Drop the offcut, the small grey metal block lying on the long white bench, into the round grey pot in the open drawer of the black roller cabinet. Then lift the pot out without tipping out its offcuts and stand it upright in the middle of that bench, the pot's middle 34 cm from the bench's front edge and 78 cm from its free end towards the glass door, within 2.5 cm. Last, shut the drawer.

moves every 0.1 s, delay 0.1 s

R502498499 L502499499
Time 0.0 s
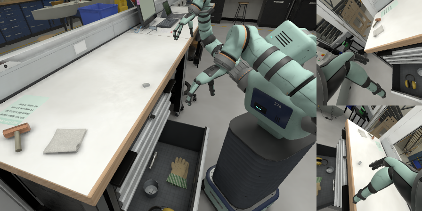C538 R535569487500600500410500455081t513490603i518589604m503590605e580586528 L536582368500600500590500544081t513510603i518411604m503410605e603564325

R500500498500502500500t500506501i500494501m500494500
R496503497500505501500t500511501i500489501m500488500 L502498500
R492507494500509501500t500511501i500488501m500488500
R489510492500512501500t500512500i500489500m500488500
R486513490500515501500t500504500i500498500m500499500
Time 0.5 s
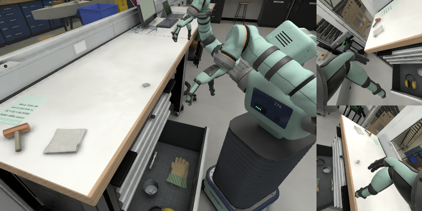C538 R531572486499600500406500465064t513501605i518577606m503578605e580587529 L536582368500600500590500544081t513510603i518411604m503410605e603564325

R483515489500517501500t501515500i500491500m500495500
R482516489501518501500t500503500i500497500m500496500
R482516489501518501500t500508500i500495500
R482516489500518502500t501519496i500488498m500491498
R482516488500518502500t500498500i500501500m500499500
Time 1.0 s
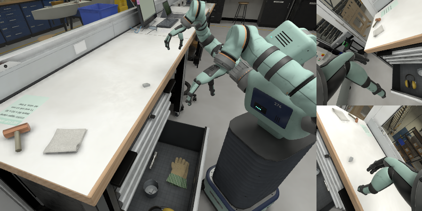C538 R521582480499600502400499498045t513512605i518569606m503571605e577586527 L536582368500600500590500544081t513510603i518411604m503410605e603564325

R482516488500518501500
R482516489500518501500
R482516489500518502500
R482516488501518502500
R482516488501517501500
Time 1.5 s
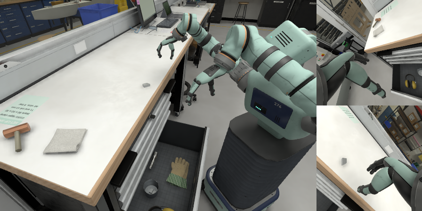C538 R509592474497600503405497532048t513509605i518570606m503570605e572582521 L536582368500600500590500544081t513510603i518411604m503410605e603564325

R482517488500517501500
R482516488500518502500
R482516489500518502500
R481516489500518502500
R482516488501518501500e484490472
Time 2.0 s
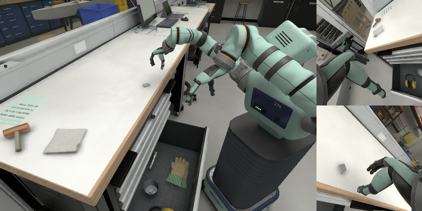C538 R498602467497600504422495563049t513509605i518570606m503570605e563578511 L536582368500600500590500544081t513510603i518411604m503410605e603563325

R483516488501518501500e485490470
R483515489500517502500e485492469
R485514490500515502500e487493470
R487511492500513501500e488497473
R490508493500510501500
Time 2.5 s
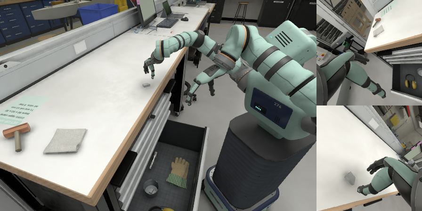C538 R488611462497600506446494584049t513509605i518570606m503570605e555573495 L536582368500600500590500544081t513510603i518411604m503410605e603563325

R494505495500507501500
R498502497500504501500
R500500498
hold
hold
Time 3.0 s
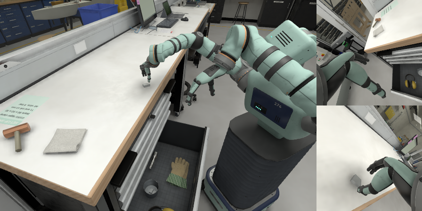C538 R485614460497600506455493589049t513509605i518570606m503570605e552573488 L536582368500600500590500544081t513510603i518411604m503410605e603563325

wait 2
R503497500
R504496500
hold
R502497499
hold
L501499499
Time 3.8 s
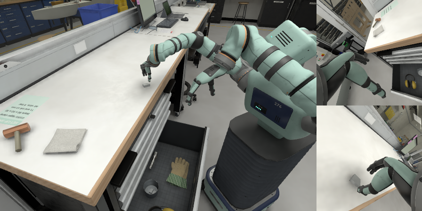C538 R485614460497600506455493589049t513509605i518570606m503570605e552573488 L536582368500600500590500544081t513510603i518411604m503410605e603563325

R501500500t500504500i500497500m500496500
R499506500t500505500i500496500m500495500
R497512500t500505500i500496500m500495500
R496517500t500504500i500495500m500495500
R497518500t500504500i500495500m500495500
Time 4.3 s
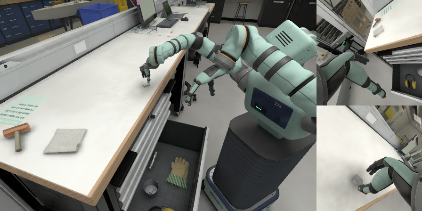C538 R484618460497600506455493589040t513513605i518566606m503565605e551575488 L536582368500600500590500544081t513510603i518411604m503410605e603563325

R499515500t500504500i500494500m500495500
R501510500t500504500i500494500m500495500
R502504500t500505500i500493500m500495500
Rt500505500i500493500m500495500
Rt500506500i500493500m500495500
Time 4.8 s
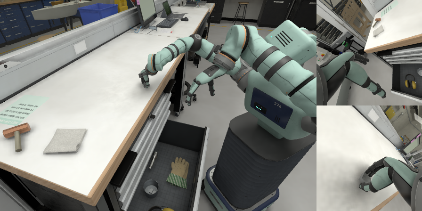C538 R482625460497600506455493589027t513519605i518558606m504558605e550576488 L536582368500600500590500544081t513510603i518411604m503410605e603563325

Rt499506500i500493500m500495500
Rt499501500i500496500m500495500
Rt500503499i500496499m500499500
R502498499t501511497i500492497m500498498
Rt502518495i499489496m500496498
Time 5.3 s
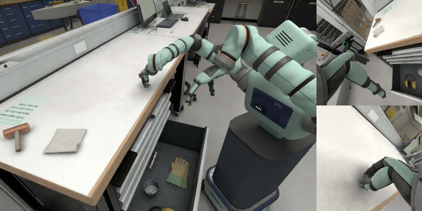C538 R483625460497600506455493589018t513521605i518552606m503553606e550576488 L536582368500600500590500544081t513510603i518411604m503410605e603563325

Rt502521493i499487495m500495497
hold
Rm500495498
hold
Ri499486495
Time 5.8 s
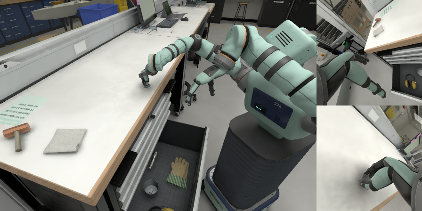C538 R483625460497600506455493589016t513524605i518552606m503553605e550576488 L536583368500600500590500544081t513510603i518411604m503410605e603563325

hold
hold
R503489499
R506479499500499500500
R511474498500495500500
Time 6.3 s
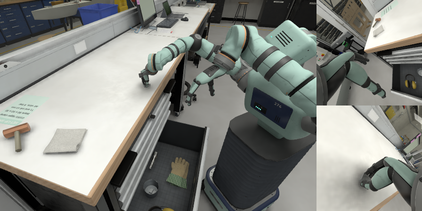C538 R483623460497600506455493589016t513524605i517552606m503553605e550576488 L536583368500600500590500544081t513510603i518411604m503410605e603563325

R516474498500491501500
R519481499501486501500
R520490500501482500500
R521494500500481499500
R521495499500481500500
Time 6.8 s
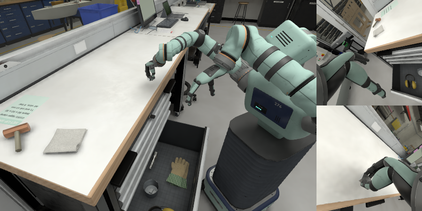C538 R491613459494600506437492577016t513524605i517552606m503553605e556573497 L536582368500600500590500544081t513510603i518411604m503410605e603563325

R520495499500481500500
R521494500500481500500
R521494500500481500500
R521494500500482500500
R520494500500482499500
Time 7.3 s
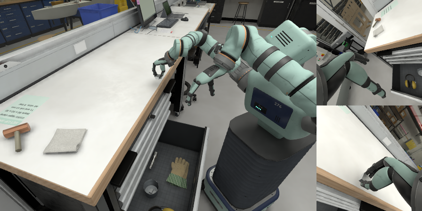C538 R502611460492600503412491546016t513524605i517552606m503553605e565578514 L536582368500600500590500544081t513510603i518411604m503410605e603563325

R520494499500481499500
R520495500500481500500
R521494500500481500500
R521494500500481500500
R520496499500481500500
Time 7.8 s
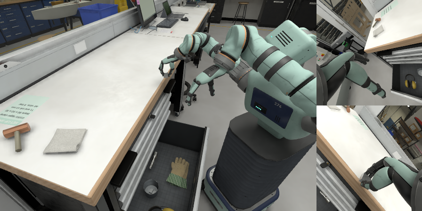C538 R513609460491600500401491511016t513524605i517552606m503553605e573586524 L536582368500600500590500544081t513510603i518411604m503410605e603563325

R519500498500481500500
R517505498499481501500
R515512497499481502500
R513518496499481503500e516517512
R511526494498482503500
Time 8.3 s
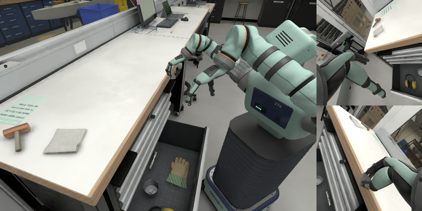C538 R521612459488599497403488478016t513524605i517552606m503553605e579594530 L536583368500600500590500544081t513510603i518411604m503410605e603564325

R509533493497482504500
R507539491497482505500
R505545490496482505500
R502550489496483505500
R500553488496484506500
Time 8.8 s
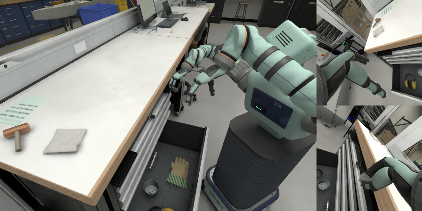C538 R525635454482597486420477445016t513524605i517552606m503553605e589609537 L536582368500600500590500544081t513510603i518411604m503410605e603564325

R500554485496485505500
R499553483496487505500
R497551482496489505500
R496550480496491504500e485536489
R494550478496493503500e486546485
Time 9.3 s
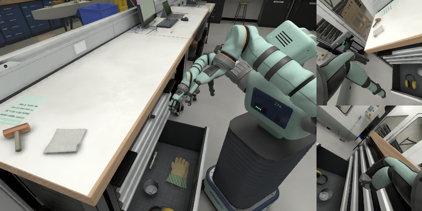C538 R523662445478594474438466430016t513524605i517552606m503553605e586619535 L536582368500600500590500544081t513510603i518411604m503410605e603564325

R494549475497494503500e487549481
R493548473497495503500e489549477
R492547472497497502500
R492546471498498501500
R491546471498498501500
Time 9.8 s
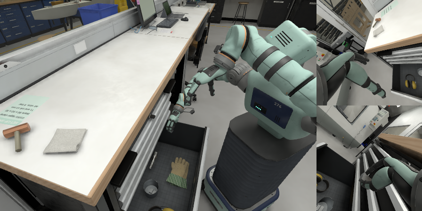C538 R519689431476591465448458426016t513524605i517552606m503553605e580646524 L536582368500600500590500544081t513510603i518411604m503410605e603564325

R491547473499498501500
R490549476
R489549478501500500500
R489549480503500499500
R490548483504500498500
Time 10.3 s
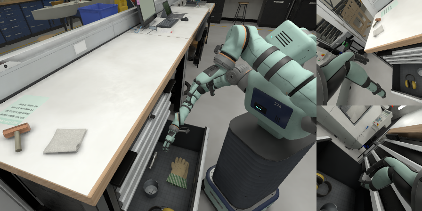C538 R513719414476590463451456425016t513524605i517552606m503553605e572664502 L536583368500600500590500544081t513510603i518411604m503410605e603564325

R490546485505501497500
R490539489505501497500
R492531493504501498500
R494523495504501498500
R496516496503501498500
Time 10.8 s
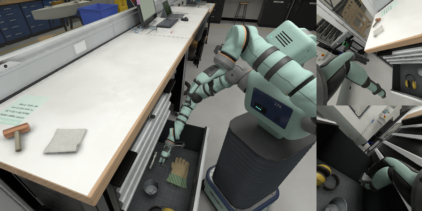C538 R508740408480593468449462423016t513524605i517552606m503553605e564666488 L536583368500600500590500544081t513510603i518411604m503410605e603563325

R498507499502501499500
hold
R501498500
hold
hold
R502503500e499505499 L501504499e500502499
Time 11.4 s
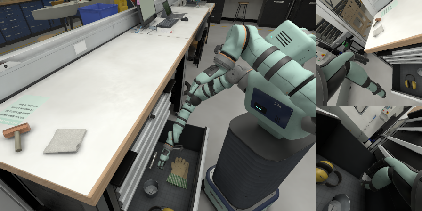C538 R507745407481594471448466422016t513524605i517552606m503553605e562666483 L536582368500600500590500544081t513510603i518411604m503410605e603563325

R503511500501500500500e499514501 L500512499e501505498
R503518500e499524503 L499518498501500499500e500511498
R501523501500500499500e498528503 L499522498e499514497
R501527501e498530501 L499527499e498517495
R501523500e500530503 L501523499e497518496
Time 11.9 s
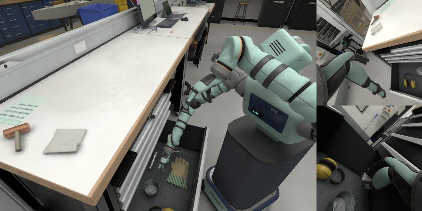C538 R508754407482594472447467422016t513524605i517552606m503553605e562675484 L535591368501600501590498544081t513510603i518411604m503410605e604567324

R502518499e500529505 L502517499e496518497
R502517500e500528505 L502517500e495519498
R502518500e499528505 L502518500e495519498
R501517500500500500500e499528505 L502517499e496519498
R500518500e499528504 L502518499e496519498
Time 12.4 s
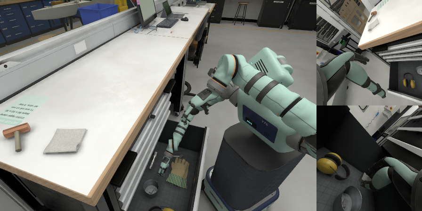C538 R508768408483594472447467422016t513524605i517552606m503553605e563695488 L534605368501600501590499544081t513510603i518411604m503410605e602579321

R500517499e499528504 L502517500e496519498
R500516499e499528504 L503516501e496519499
R500515499e500528504 L503515501e497519499
R500513499500500501500e500527505 L504513501e499517500
R499507499499500502500e499525507 L505508500e500516502
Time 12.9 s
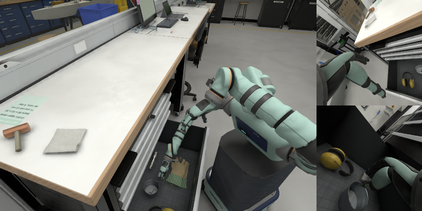C538 R508778407483595472447467422016t513524605i517552606m503553605e563711491 L535616368501600501590499544081t513510603i518411604m503410605e602588321

R499500499e498516505 L505501501499500501500e501510502
R500496499 L504496501
L504496501
hold
R501501500
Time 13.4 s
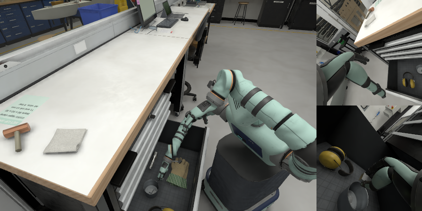C538 R507779407481594471448466422016t513524605i517552606m503553605e563714493 L537616369500600500590500544081t513510603i518411604m503410605e603590322

hold
R497503500500502500500
R492508500500504500500
R484516500500507500500
R477523501501511501500
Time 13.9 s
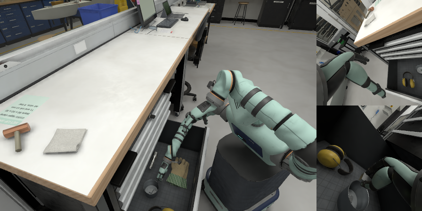C538 R505781407481594472445466424016t513524605i517552606m503553605e563716492 L536617368500600500590500544081t513510603i518411604m503410605e603590322

R474528501501512501500
R473533500500512500500
R479533500501510500500
R489531500501507500500
R495526500
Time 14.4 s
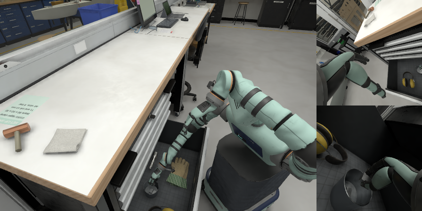C538 R491798407476594476431466436016t513524605i517552606m503553605e562723474 L536617368500600500590500544081t513510603i518411604m503410605e603590322

R499519500
R501510500501501501500
hold
hold
R501498500
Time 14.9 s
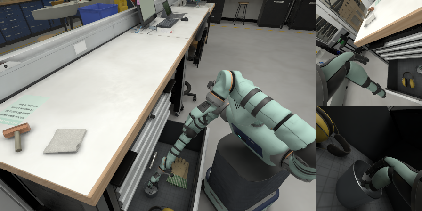C538 R490808407474594478429466438016t513524605i517552606m503553605e559724464 L536617368500600500590500544081t513510603i518411604m503410605e603590322

hold
Rt503518495
Rt501509498i500493498m500498499
Rt499500500i500501500m500501500
Rt500499500
Rt500499500i500502500m500502500
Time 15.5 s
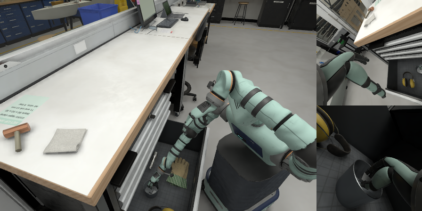C538 R490808407474594478429466438018t513523605i517552606m503553605e559724464 L536617368500600500590500544081t513510603i518411604m503410605e603590322

Rt500498500i500502500m500502500
Rt500497500i500503500m500503500
Rt500494499i500508499m500506500
Rt500497499i500506499
Rt500499500
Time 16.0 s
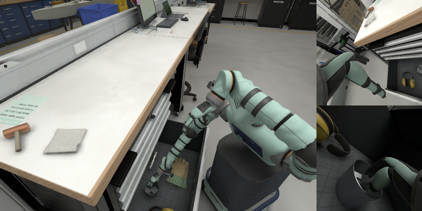C538 R490808407474594478429466438026t512519605i517557606m503558605e559724464 L536617368500600500590500544081t513510603i518411604m503410605e603590322

hold
R501493500
R501485500
R506480504
R513478510
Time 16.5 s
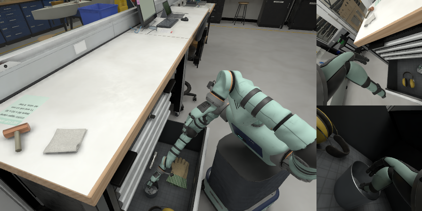C538 R490805407474594478429466438031t512518605i517561605m503561605e561724466 L536617368500600500590500544081t513510603i518411604m503410605e603590322

R518489516
R521506518
R516519514
R508526506
R502524501
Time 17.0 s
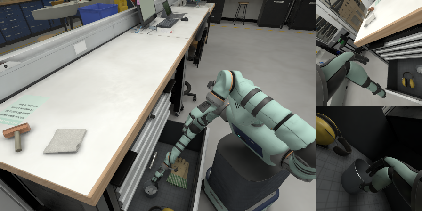C538 R498806415474594478429466438031t512518605i517561605m503561605e568725473 L536617368500600500590500544081t513510603i518411604m503410605e603590322

R500517500
R501509500
hold
hold
hold
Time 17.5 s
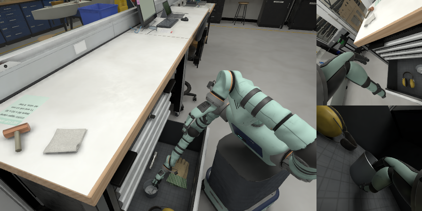C538 R498814415474594478429466438031t512518605i517561605m503561605e565725468 L536617368500600500590500544081t513510603i518411604m503410605e603590322

hold
hold
R500498500
hold
R500497500
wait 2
Rt501502500i500499500m500499500
Rt502514500i501493501m500492502
Rt503520497
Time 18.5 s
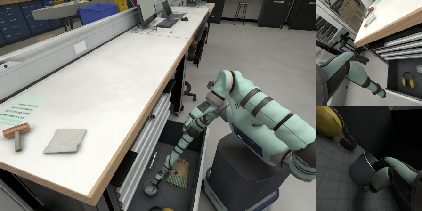C538 R498814415474594478429466438030t512518605i517561605m503561605e564725468 L536617368500600500590500544081t513510603i518411604m503410605e603590322

Rt503521496i501493501m500491501
Rt502515495i500493500m501490498
Rt501512496i499491499
Rt501513495m501490497
Rt501517492i499492498m500488495
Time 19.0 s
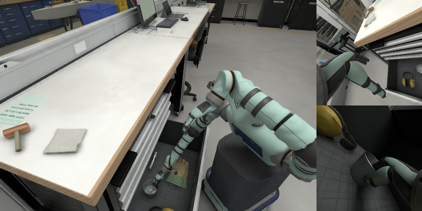C538 R498814415474594478429466438000t516539602i518551606m504549607e564725468 L536617368500600500590500544081t513510603i518411604m503410605e603590322

Rt501520490i499488497
Rt501523486
Rt501525483m501492496
Rt501527480
hold
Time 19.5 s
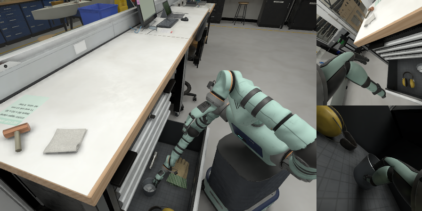C538 R498814415474594478429466438000t516541602i517551607m503548606e564725468 L536617368500600500590500544081t513510603i518411604m503410605e603590322

R501496499
R501488499
R501478500
R504468500500499500500
R507458500499498500500
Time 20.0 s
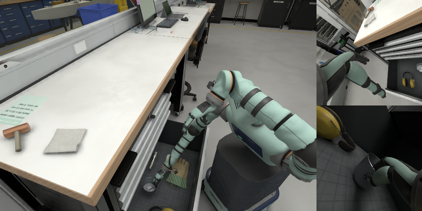C538 R498809415474594478429466438000t516542601i517552607m504549607e567725472 L536617368500600500590500544081t513510603i518411604m503410605e603590322

R511451499499496500500
R516449498500494501500
R522450498499492501500
R526452497499490500500
R527454497499490500500
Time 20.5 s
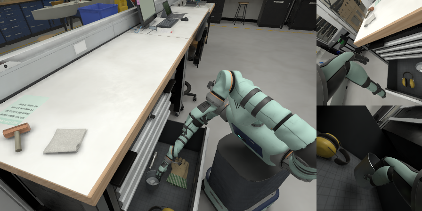C538 R505784415476594476435466432000t516542601i517552607m504549607e576721491 L536617368500600500590500544081t513510603i518411604m503410605e603590322

R527457497499490500500
R524462497499491500500
R519469497499492500500
R514476498499494500500
R511483499500496499500
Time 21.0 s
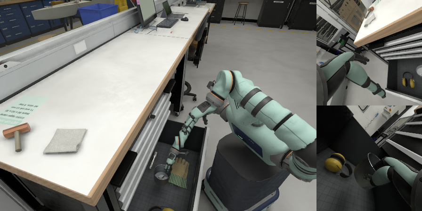C538 R518763414480594472448466422000t516542601i517552607m504549606e576711505 L536617368500600500590500544081t513510603i518411604m503410605e603590321

R506490499
hold
hold
R501498500
R501497500499500501500 L502497500
